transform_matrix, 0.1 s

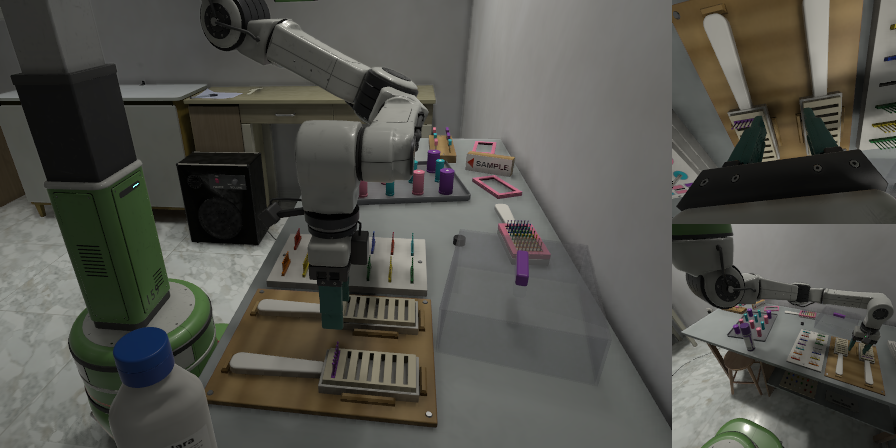R 599 -472 923, 0 0 -100, 0 100 0, 54. Base. Camera 690 -987 1314, -15 88 -45, 99 15 -3
matrix: -1.000 0.000 0.003 0.599 0.000 1.000 -0.002 -0.472 -0.003 -0.002 -1.000 0.923; gripper: 0.054
base: 0.000 0.000 0.000

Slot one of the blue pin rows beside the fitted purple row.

matrix: -1.000 0.000 0.000 0.588 0.000 1.000 0.002 -0.424 0.000 0.002 -1.000 0.921
